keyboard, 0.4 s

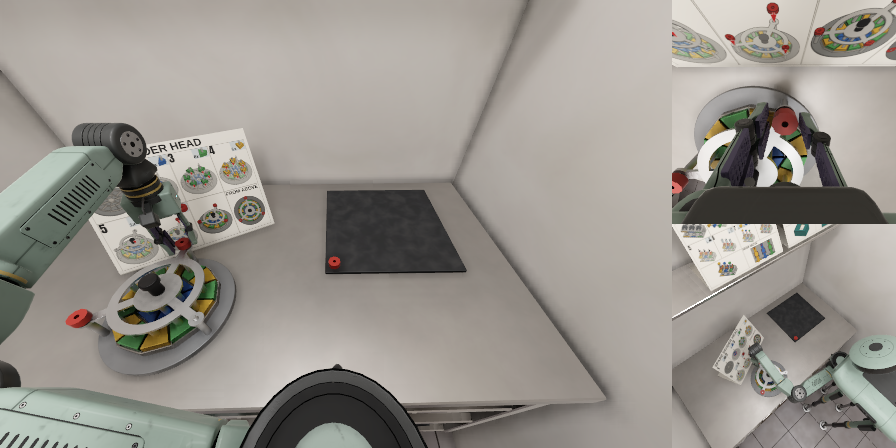R -384 408 376, 0 100 1, 88 0 47, 38. Base. Camera 509, 0 68 73, 100 0 0

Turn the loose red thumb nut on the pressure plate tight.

> q45
